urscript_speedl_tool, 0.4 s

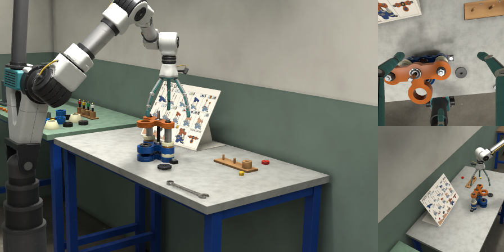R -81 434 2339, -1 100 0, 1 1 -100, 175, tips 0 -95 200, 83 47 200, -82 47 200. Base. Camera 644, 0 21 98, 100 -1 0

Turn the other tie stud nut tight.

speedl(in_tool([-0.001, 0.000, -0.031, 0.00, 0.00, -0.58]), a=5)
rq_move(49)
set_thumb([0.000, 0.044, 0.000])
set_index([-0.041, -0.023, 0.001])
set_middle([0.038, -0.023, 0.001])
set_base([0.000, 0.000, 0.000])
